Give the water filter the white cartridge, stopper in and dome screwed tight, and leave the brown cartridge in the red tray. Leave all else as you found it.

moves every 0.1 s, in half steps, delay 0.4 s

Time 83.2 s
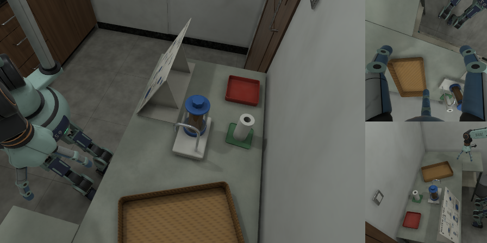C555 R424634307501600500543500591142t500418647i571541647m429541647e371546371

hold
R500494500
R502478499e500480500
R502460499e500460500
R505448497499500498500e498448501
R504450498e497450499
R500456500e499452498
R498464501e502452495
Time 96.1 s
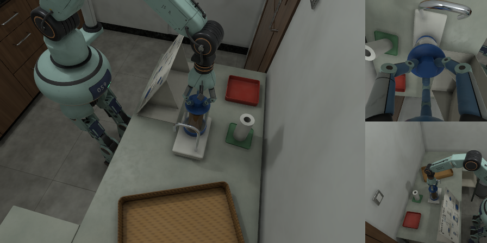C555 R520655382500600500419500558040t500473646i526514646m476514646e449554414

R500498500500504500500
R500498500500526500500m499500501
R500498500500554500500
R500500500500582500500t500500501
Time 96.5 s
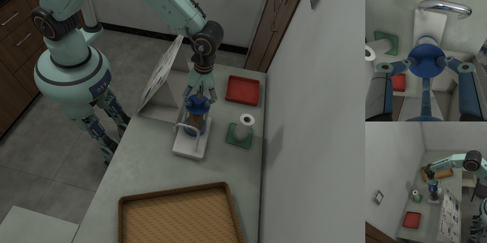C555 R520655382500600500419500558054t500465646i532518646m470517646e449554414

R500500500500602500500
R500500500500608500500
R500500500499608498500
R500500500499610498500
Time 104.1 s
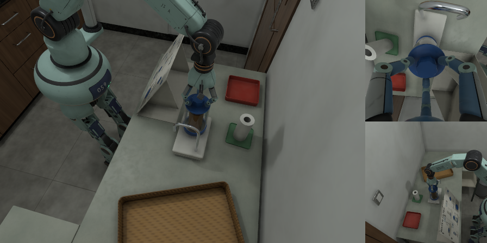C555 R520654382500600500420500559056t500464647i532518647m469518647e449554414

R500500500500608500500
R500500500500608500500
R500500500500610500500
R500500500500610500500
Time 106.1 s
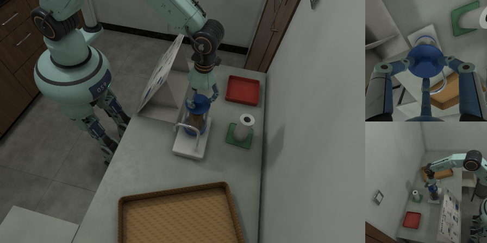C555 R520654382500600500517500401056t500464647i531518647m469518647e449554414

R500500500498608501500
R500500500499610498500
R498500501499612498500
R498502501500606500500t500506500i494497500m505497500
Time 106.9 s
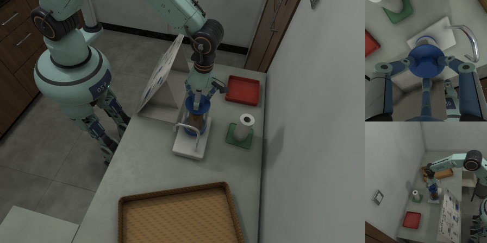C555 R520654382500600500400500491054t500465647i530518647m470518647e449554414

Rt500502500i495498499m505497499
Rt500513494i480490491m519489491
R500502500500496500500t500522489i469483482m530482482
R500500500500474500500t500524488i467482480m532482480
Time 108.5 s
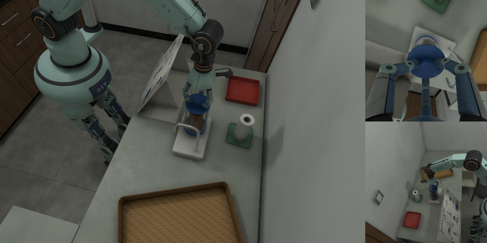C555 R520654382500600500492500400036t500475645i522513645m476512645e449554414

R502498499500390500500
R502498499500388500500
R502498499500390500500
R504498498500390500500
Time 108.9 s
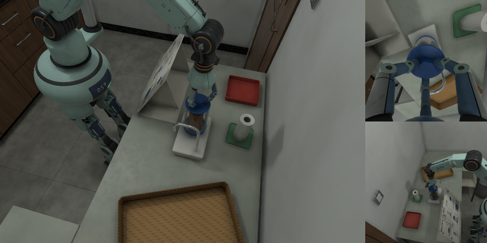C555 R520654382500600500568500427036t500474645i522513645m476512645e449554414

R504498498500390500500
R504498498501390502500m534486480
R504498500501390502500
R504498500500390500500
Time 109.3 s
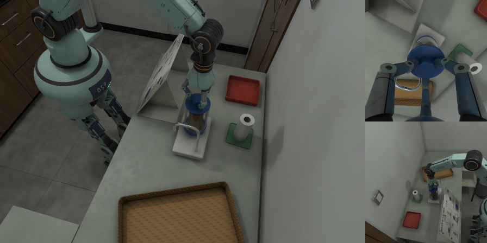C555 R520654382500600500600500490036t500474645i523512645m476512645e449554414

R503498501500390500500
R503498501500388500500
R503498501500390500500
R503498501500392500500
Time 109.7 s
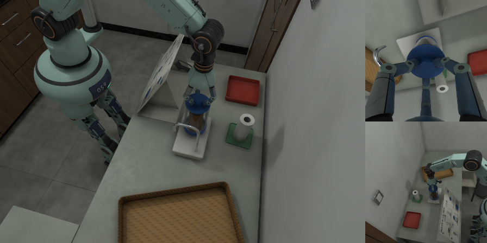C555 R520654381500600500566500575036t500474645i524512646m477513645e449554414

R503498501500390500500i468485480m532485480
R503498501500390500500
R503498501501392502500
R501498502501408502500
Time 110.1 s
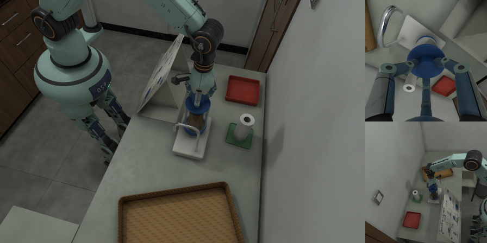C555 R520654381500600500500500600036t500474645i524512646m478513645e449554414

R501498502500430500500t500517492i475488487m525488487
R501498502500462500500t500506498i491495497m509495497
R501498502500488500500t500499500i501500500m499500500
Rt500497500i502501500m497501500
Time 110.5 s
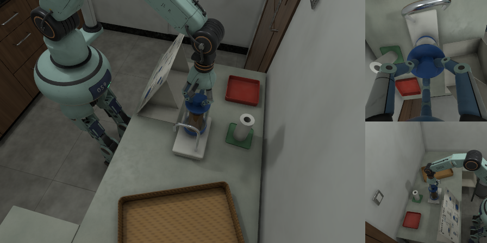C555 R520654381500600500430500571036t500475645i524512646m478514645e449554414

R500500500t500495500i503502500m496502500
Rt500492500i505504500m494504500
Rt500493501i505504500
Rt500496501i503503500m496502501
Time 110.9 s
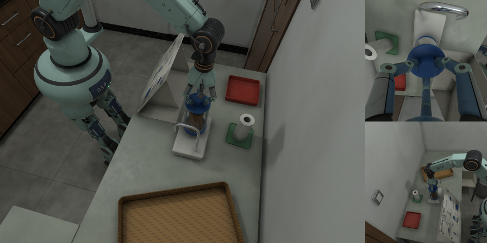C555 R520654382500600500419500558041t500472646i526514646m476515646e449554414

R500500500500504500500
R500498500500524500500
R500498500500548500500
R500498500500574500500
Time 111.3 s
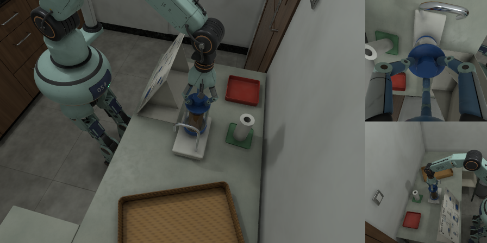C555 R520654382500600500419500558055t500465646i531517646m470518646e449554414

R500500500500592500500
R500500500499598498500
R500500500499598498500
R500500500500598500500
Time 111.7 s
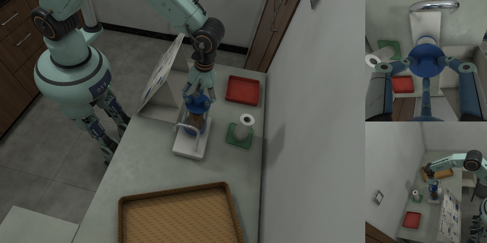C555 R520653382500600500443500582056t500464647i531518646m469518647e449554414

R500500500500600500500
R500500500500600500500
R500500500500600500500
R500500500500598500500
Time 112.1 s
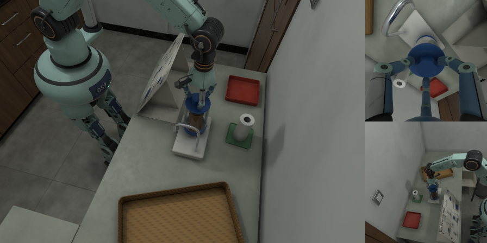C555 R520653382500600500514500599056t500464647i531518646m469518647e449554414

R500500500500598500500
R500500500500598500500
R500500500500600500500
R500502500500600500500
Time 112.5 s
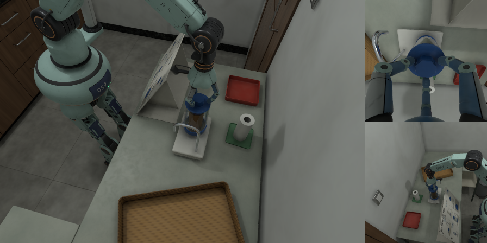C555 R520653382500600500578500562056t500464647i531518646m469518647e449554414

R500502500500596500500t500506500i495497500m506497500
R500502500500582500500t500512500i490494500m510494500
R500500500500562500500t500505500i495497500m504497500
R500500500500534500500t500507498i491495497m510494496
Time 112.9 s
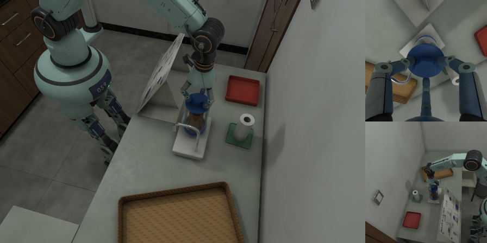C555 R520653382500600500600500492056t500464647i531518646m469518647e449554414

Rt500516493i481489491m520488490
Rt500524488i472484483m529483482
R500500500499500498500t500526487i470484481m531482480
hold
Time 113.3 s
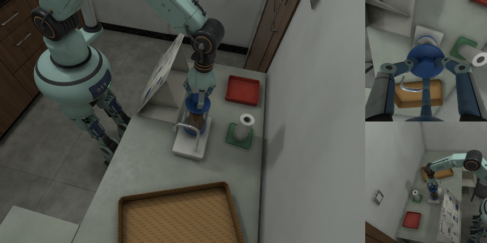C555 R520654382500600500585500448041t500471647i524514646m476514647e449554414

R502498499i471484482
R502498499500496500500
R502498499500474500500
R502498499500448500500
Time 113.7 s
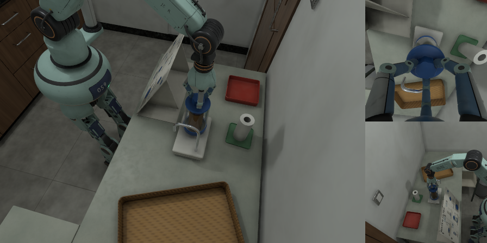C555 R520654382500600500585500447036t500473645i522513645m477514646e449554414

R502498499500422500500
R502498499500402500500
R502498499500394500500
R502498499500392500500
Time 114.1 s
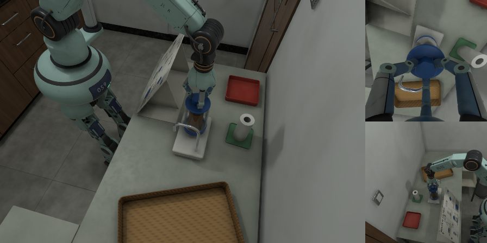C555 R520654382500600500594500465036t500473645i522513645m477513646e449554414

R502498499500392500500
R502498499500394500500
R502498499500408500500m530481481
R502498499500430500500
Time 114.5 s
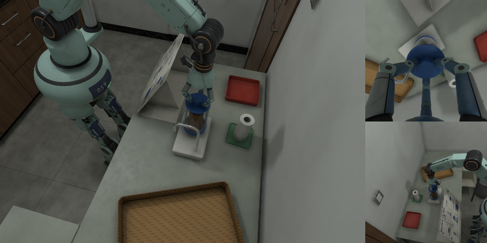C555 R520654382500600500592500539036t500473645i522512645m477514645e449554414

R500494500500462500500
R500490500
R500486500
R498488501
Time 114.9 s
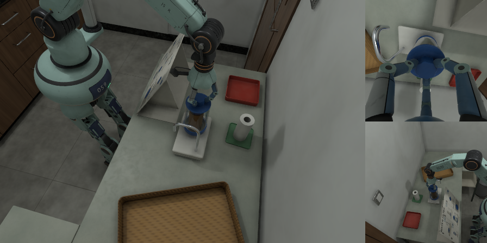C555 R520653381500600500545500589036t500473645i522512645m477514646e449554414

R498492501
hold
hold
R500498500
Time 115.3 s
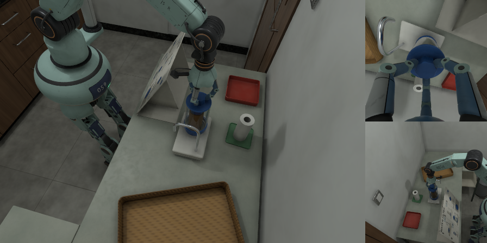C555 R520651382500600500543500590036t500473645i522512645m477514645e448553414

R500496500
R498484501
R498468501
R498444501
R498426501
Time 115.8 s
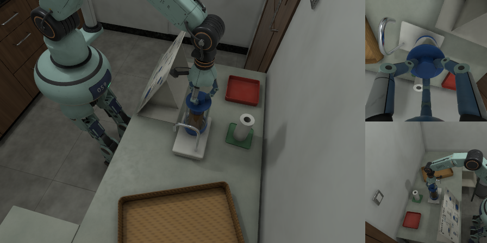C555 R520651382500600500543500590036t500473645i522512645m477514645e448553414

R498410501
R498404501
R500404500499500503500m529480481
R497406499497498504500
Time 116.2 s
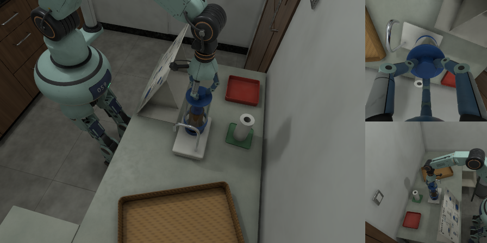C555 R520640382501600500543500590036t500473645i522513645m477514645e445549416

R484410495495496507500
R462420488491492514500
R434442482491488518500
R411464476492486520500
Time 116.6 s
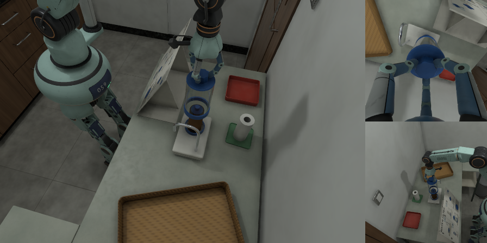C555 R519616382499600498542502591036t500473645i522513645m477513645e441546418

R399498474499482519500
R400530477504478516500
R413562480506478508500
R425584481509478500500
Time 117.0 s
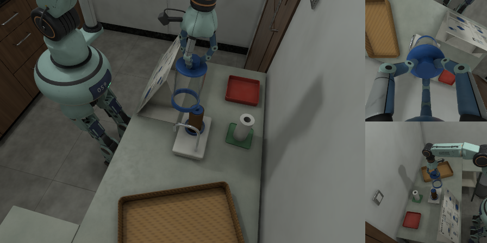C555 R506606378489599492535511593036t500473645i522513645m477513645e435541420

R439598482509480495500
R451606483509480491500
R458610484507482487500
R463612485504484487500
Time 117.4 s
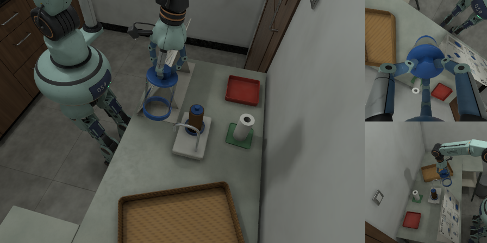C555 R485621372485599495516508598036t500473645i522513645m477513645e425536421

R468610487502484487500
R474604489503484489500
R483584493503490492500
R489562497501494493500
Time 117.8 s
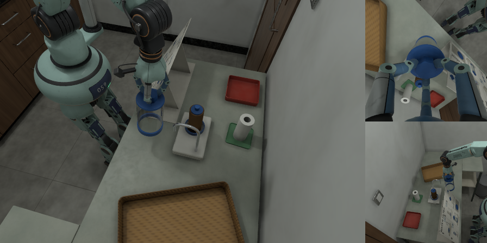C555 R476646369494600498503502600036t500473645i522513645m477513645e423536417

R495538498
R498520501t500519492i478487488m523485487
R501508502t500507498i492495497m508494497
Rt500499500i501500500m499500500
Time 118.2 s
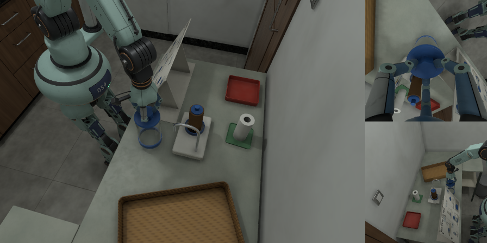C555 R473662367500600500496500600036t500473645i522513645m477513645e427540410

Rt500497500i502502500m497501500
Rt500496500i504502500m496502500
Rt500491500i508505500m492505500
Ri509506501m493504501
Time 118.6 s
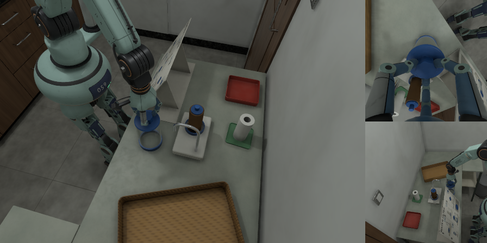C555 R473664368500600500496500600039t500472646i523513645m476514646e427541410

Rt500495501i506504501m496503501
Ri502501501
hold
hold
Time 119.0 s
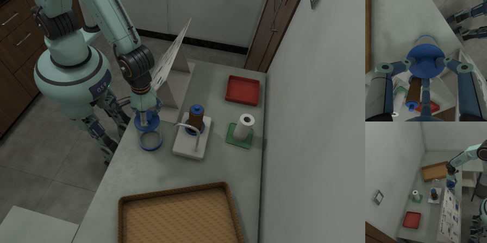C555 R473664368500600500496500600055t500464646i530517646m469517646e427541409

hold
R500486500
R500468500500498500500t500507500i495497500m505497500
R505450502500494500500t500513500i490494500m510494500
R518438504500488500500t500504500i498499500m502499500
R542444512500480500500t500508497i489494496m511493496
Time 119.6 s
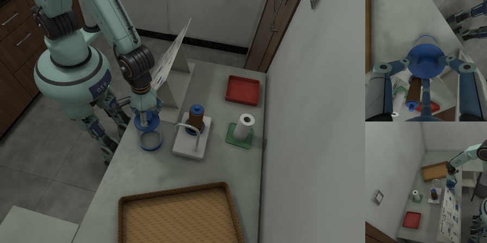C555 R473664368500600500496500600059t500462647i532519647m468519647e427540410

R565458520501474502500t500503500i496498500m504498500
R585480526501470502500t500511497i488493496m512493496
R598498528500468500500t500518493i480488490m520488490
R603510530500470500500t500503499i496498499m504498499
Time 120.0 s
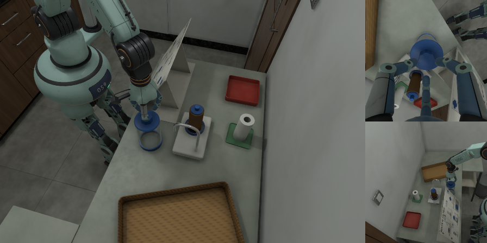C555 R477651369501600499487501599042t500471646i526515646m475515646e424537414

R602516531500472500500t500493503i508505504m492505504
R596524529501470497500
R590530525501470497500
R571532519502476499500t500498501
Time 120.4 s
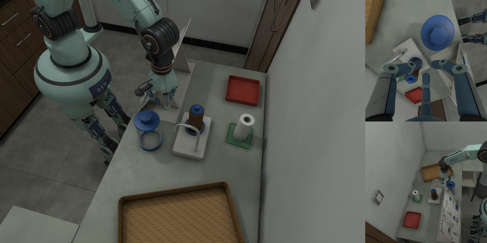C555 R495649374499600499467500594009t500486642i510506640m490506640e435543415

R549532513502482499500
R526520507501490497500
hold
R498500501499500498500
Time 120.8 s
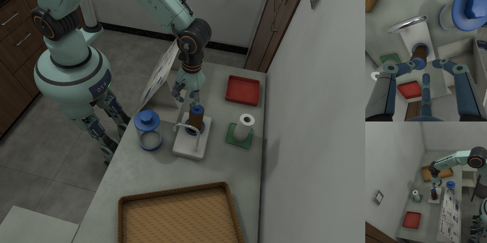C555 R515655381499600500448500585033t500476646i521512646m479512646e448553414

hold
hold
R501508497
R499516498
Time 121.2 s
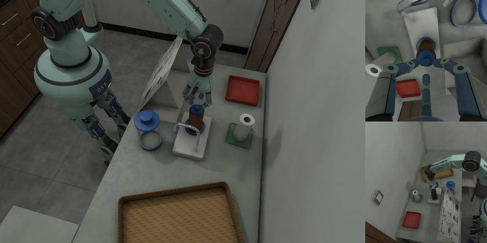C555 R520658382500600500442500582034t500475647i522513646m478513646e450555414

R499524498
R500530500t500506500i496497500m505497500
R500528500t500512500i491494500m510494500
R499520498t500512500i490494500m510494500
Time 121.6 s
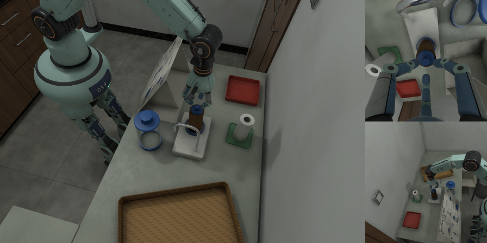C555 R520659382500600500442500582034t500475647i522513646m478513646e450556413

R499510498t500506500i494497500m504497500
Ri499500500
Rt500505497i495498497m507496496
Rt500509495i490494494m512493493
